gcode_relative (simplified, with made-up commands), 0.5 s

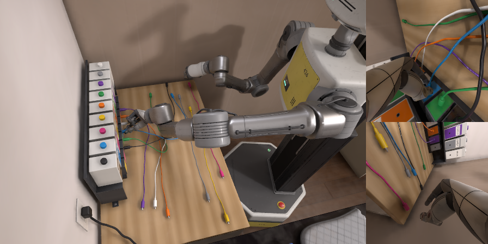R 517 -317 81, 16 -65 -74, 97 24 0, 11, tips 15 31 134, 16 70 136, 7 47 80, -11 44 71. L 807 58 61, 76 39 -52, -24 91 34, 0, tips 17 -39 134, 17 -62 136, 7 -49 68, -11 -47 60. Base. Camera 568 691 966, -2 -61 -79, -100 -3 4

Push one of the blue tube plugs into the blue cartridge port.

T1 G91 G1 X0.0 Y0.3 Z0.1
T2 G91 G1 X-4.1 Y-2.4 Z-0.1
T2 M100 (thumb) 0.9 -0.7 -0.9
